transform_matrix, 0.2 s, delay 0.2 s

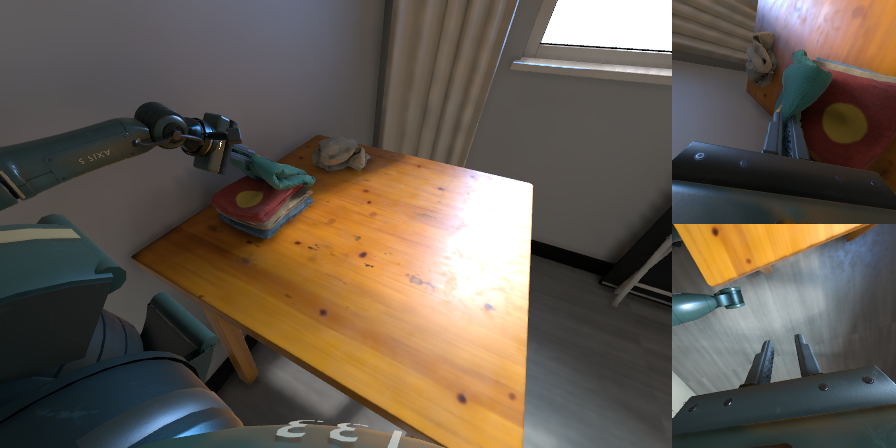R 423 -212 914, 0 1 -100, 100 -1 0, 30. L 475 564 919, 79 7 -61, -60 -10 -80, 7. Base. Head 35 40. Camera 99 49 1218, 63 44 -64, 57 -82 0
right matrix: 0.006 1.000 0.001 0.423 1.000 -0.006 0.006 -0.212 0.006 0.001 -1.000 0.914; gripper: 0.030
left matrix: 0.118 -0.598 0.793 0.475 -0.992 -0.099 0.073 0.564 0.035 -0.795 -0.605 0.919; gripper: 0.007
base: 0.000 0.000 0.000
head: 0.610 0.699

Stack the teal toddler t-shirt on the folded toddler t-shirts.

right matrix: 0.005 1.000 0.002 0.423 1.000 -0.005 0.006 -0.212 0.006 0.002 -1.000 0.914
left matrix: 0.118 -0.593 0.797 0.444 -0.993 -0.095 0.076 0.559 0.030 -0.800 -0.599 0.889; gripper: 0.005
head: 0.609 0.700
